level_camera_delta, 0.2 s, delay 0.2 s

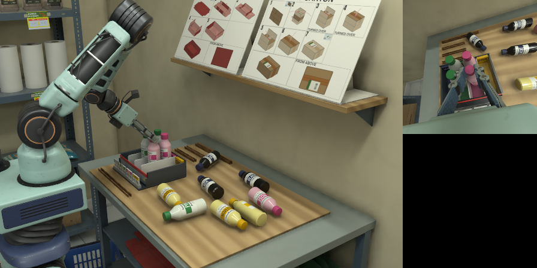R -190 559 1514, 58 72 39, 56 0 -83, 25. Base. Camera 726, 0 34 94, 100 1 0

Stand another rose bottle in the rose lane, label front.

R500501500500500500515 B500500500
